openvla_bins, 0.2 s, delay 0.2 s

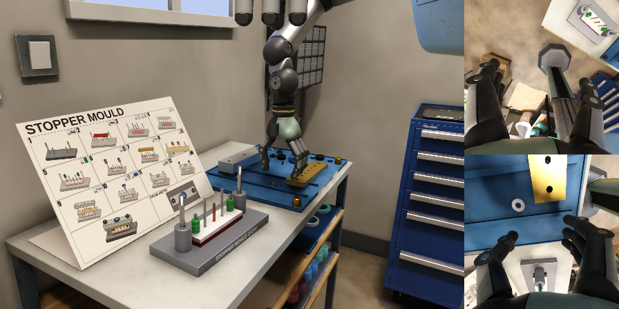R 138 37 978, 2 97 26, 83 13 -54, 75, tips 0 -50 145, 23 43 147, 0 43 146, -23 43 147. L 44 -149 369, 0 95 31, 15 -31 94, 126, tips 0 76 145, 23 -74 147, 0 -74 147, -23 -74 147. Base. Camera 418, 1 -95 -31

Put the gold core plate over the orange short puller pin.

151 119 155 127 126 129 141 128 131 128 128 129 128 128 129 128 128 128 128 128 128 128 128 128 128 255 128 128 128 128 128 128 128 128 128 128 128 128 128 128 128
